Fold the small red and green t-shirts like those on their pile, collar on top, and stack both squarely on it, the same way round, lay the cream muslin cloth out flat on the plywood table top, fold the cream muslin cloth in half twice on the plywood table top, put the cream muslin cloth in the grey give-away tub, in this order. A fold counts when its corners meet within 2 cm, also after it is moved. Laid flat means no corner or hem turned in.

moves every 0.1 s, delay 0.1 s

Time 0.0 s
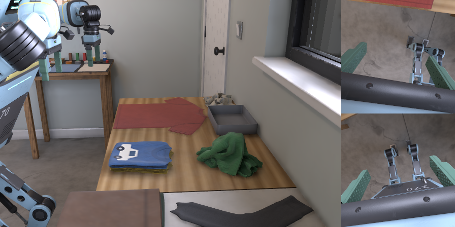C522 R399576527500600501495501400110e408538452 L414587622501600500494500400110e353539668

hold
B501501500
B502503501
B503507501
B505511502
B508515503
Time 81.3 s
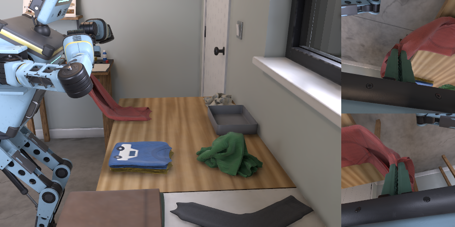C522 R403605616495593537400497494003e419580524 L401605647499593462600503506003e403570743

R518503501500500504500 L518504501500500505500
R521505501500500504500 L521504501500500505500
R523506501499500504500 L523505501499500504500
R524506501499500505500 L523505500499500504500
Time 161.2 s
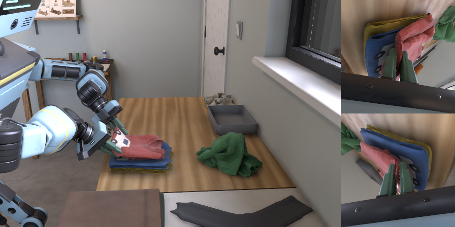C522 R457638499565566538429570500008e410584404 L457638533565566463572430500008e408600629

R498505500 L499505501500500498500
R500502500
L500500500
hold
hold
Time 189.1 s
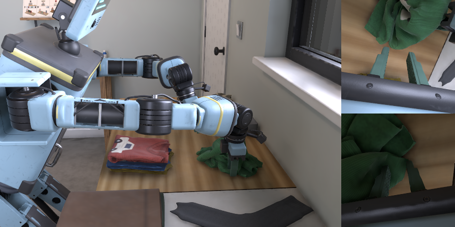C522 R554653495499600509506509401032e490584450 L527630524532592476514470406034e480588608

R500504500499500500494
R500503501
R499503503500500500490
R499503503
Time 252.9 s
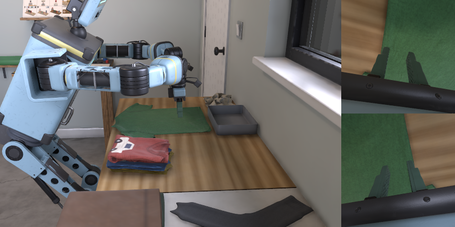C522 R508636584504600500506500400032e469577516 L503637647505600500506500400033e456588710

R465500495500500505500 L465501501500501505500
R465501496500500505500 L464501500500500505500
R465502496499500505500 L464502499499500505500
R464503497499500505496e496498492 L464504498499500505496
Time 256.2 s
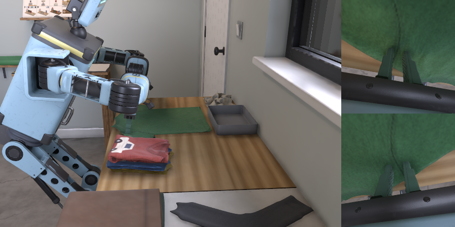C522 R453654580483599499506500400020e463588504 L448654642483598499506500400018e448602719

R494502500 L495501500
R492502499 L492501500500500500503
R490501499 L490501499
R489501499 L490500499
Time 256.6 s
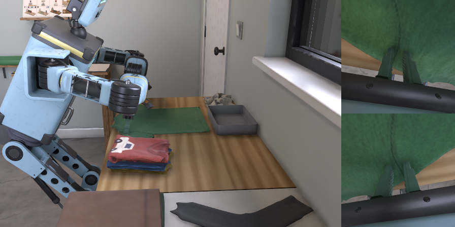C522 R451654580483599499506500400020e463589504 L445655642483599499506500400020e448603719

R488500499 L490500499
R488500499 L489500500
R488500499 L488500500
R489500499 L489500499500500500497
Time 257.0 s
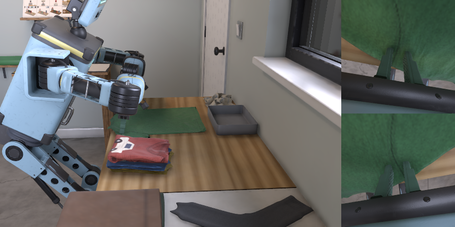C522 R446654580483599499506500400020e463590504 L441654641483598499506500400021e448604719

R490500499 L490500499
R491500499 L491500499
R493501499 L493500500
R494502500 L495500500
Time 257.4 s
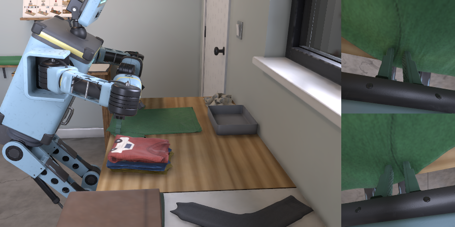C522 R442654579483598499506500400020e463590504 L436654641483598499506500400018e448604719

hold
R499501500 L499500500500500500503
hold
hold
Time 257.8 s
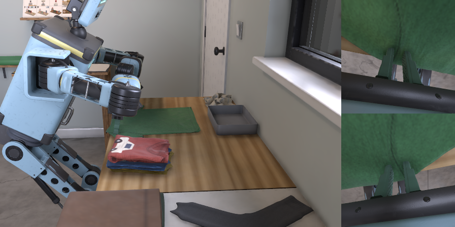C522 R441654579483599499506500400020e463590504 L435654641483598499506500400021e448605719

hold
hold
R503491501500500499503 L501497500
R506481503500500498504 L501493500500500499500
R509478505500500498500 L501490500
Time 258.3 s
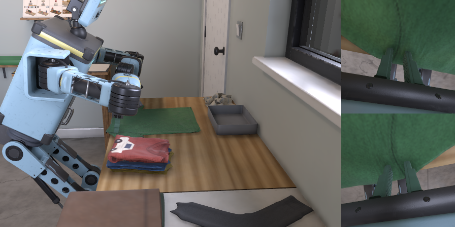C522 R442650580484599499506500400024e464588505 L436653641483599499506500400021e448604719

R511481506500500498500 L502490501501500499503
R513488506 L503490502501500499500
R514493507500501499500 L503489502500500499500
R516496508500503498500 L503490502500500499500
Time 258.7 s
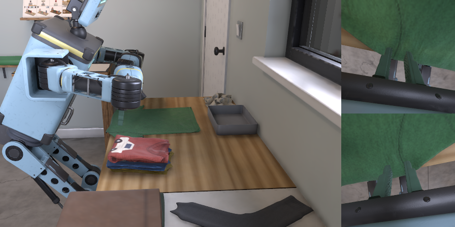C522 R448644582486599499505500400024e465584507 L437648642485599499506500400024e449601719

R517496510500503498503 L504492502500500498500
R519495511500503499500e505492509 L504493502500501498500
R521495511500503499500 L505494503500502499500
R524496513500503498500 L505494504500503499500
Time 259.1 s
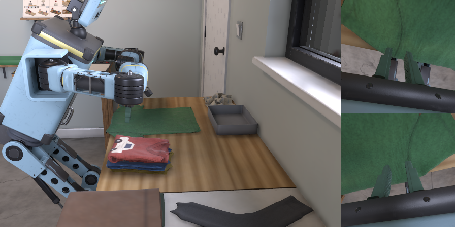C522 R456642587488599500500500400027e467582510 L438645643487599499504500400024e449599719

R525497514500503498500 L506494505500504498503
R527497515500503498500 L507495506500504498500
R529497515500503498500 L508495506500504498500
R531497517500503498500 L508495506500503498500
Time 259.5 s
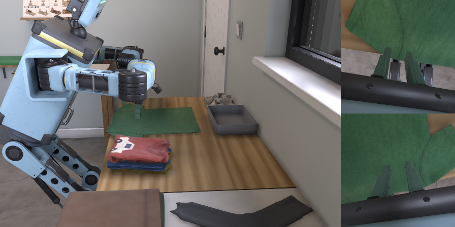C522 R468641593491600500496499400027e470581516 L442643645490599500499500400027e448596721

R532497518500503498500 L509495507500503498500
R533497518500503498500 L509496508500504498500
R534498519500503498503 L510496509500504498500
R536499520500503498500e506496524 L511496509500503498500
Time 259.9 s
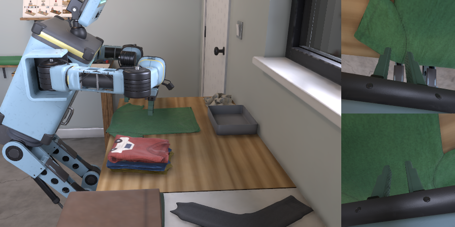C522 R482639601493600500491499400027e473581525 L446641648493600500493500400027e446594724

R537499520500503498500 L511496510500503498503
R537498521500503498500 L510497510500504499500
R537499521500503498500 L511498510500504499500
R537500521500502498500 L511498510500503498500
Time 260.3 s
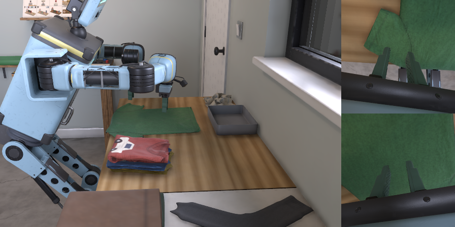C522 R498639609496600500487499401030e475580537 L450639653495600501488500401030e443593728

R537500520500502498500 L511498510500503498500
R536500520500502498500 L511498510499503498500
R536500520501502498500 L511498510
R535500520501503498500 L510499509500502499500
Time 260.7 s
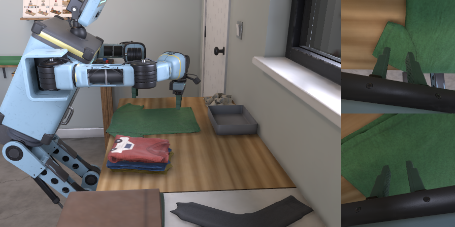C522 R514639618497600500484500401030e475581552 L455638657498600500484500401030e440592732

R533501518 L509500508500503499500
R528501516500502498500 L508500508500502499500
R524501514 L507500507500501499500
R518500510 L505500505500501499500e497495503
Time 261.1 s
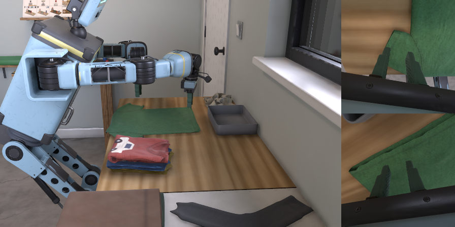C522 R527639625499600500481500402030e472582571 L459638660500600500481500402030e438591734

R509500505
hold
R501501500
hold
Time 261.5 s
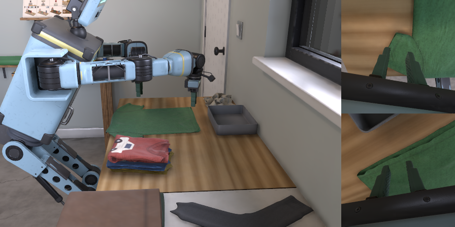C522 R529639626500600500481500402030e470582576 L459638661500600500480500402030e437590734

hold
hold
hold
B499497508
B499490523
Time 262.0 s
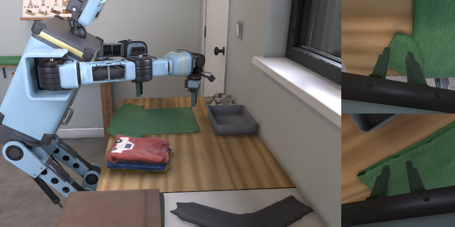C522 R529639626500600500481500402030e470582577 L459638661500600500481500402030e437590734

B499482541
B500476554
B500473560
L501500500 B500474559
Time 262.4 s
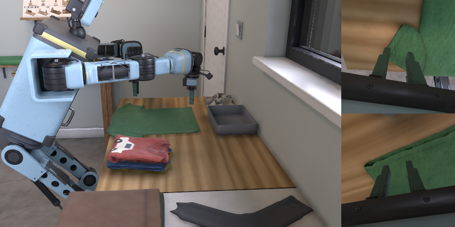C522 R526639638500600500494500400030e474582583 L452638664500600500494500400030e418590734

B499478550
B499485534
B500494515
hold
